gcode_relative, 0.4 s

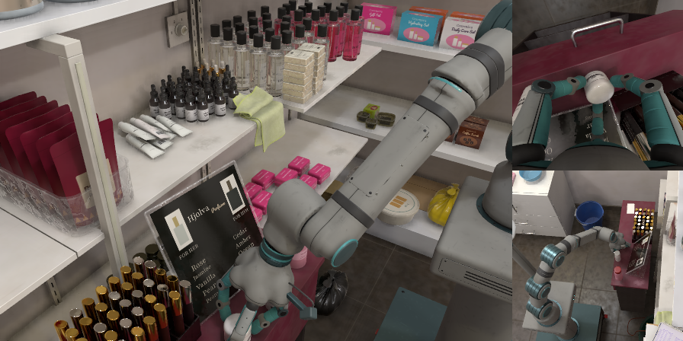R 416 558 34, 24 27 -93, 62 70 36, 48, tips 0 -34 179, 31 18 179, -27 16 178. Camera 109 987 741, 44 -70 -55, -84 -54 1

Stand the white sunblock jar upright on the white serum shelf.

G91 G1 X-2.0 Y-1.4 Z31.0 A0.3 B-0.1 C-0.2 S31.8
M100 (thumb) 0.0 1.1 -0.7
M100 (index) -1.3 -0.7 -1.1
M100 (middle) 1.6 -0.9 -1.3
